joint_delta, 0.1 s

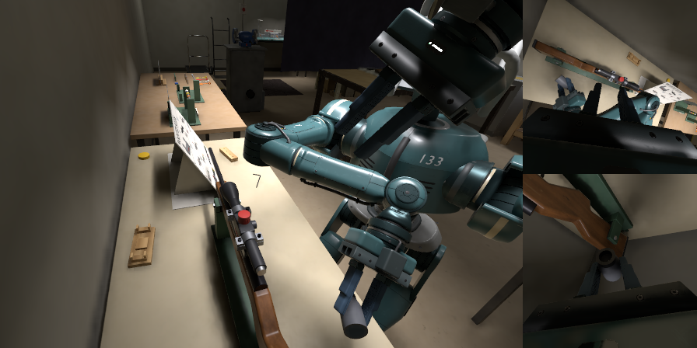R joints 97 2 -88 107 -131 93 -123, 447 108 227, 72 15 -67, -55 71 -43, 35. L joints 128 23 -76 76 -65 93 55, 454 32 509, 31 -41 -86, -22 -91 35, 30. Torso joints 333. Base. Camera 727 153 629, -59 -59 -55, -74 67 7

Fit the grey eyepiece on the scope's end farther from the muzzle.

R506539474482530460389465 B500500500
